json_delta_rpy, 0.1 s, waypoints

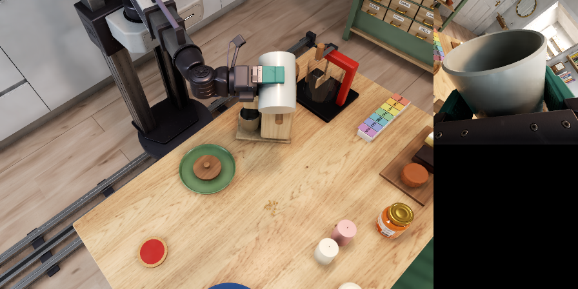R 705 -12 361, 70 71 0, 33 -32 89, 90. Camera 1071 -463 954, -46 31 -83, 65 75 -8

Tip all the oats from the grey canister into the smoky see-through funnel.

{"arm": {"position": {"x": -8.6, "y": 20.6, "z": 0.0}, "rotation": {"roll": -9.9, "pitch": -10.5, "yaw": -2.0}, "grip": 0.85}}
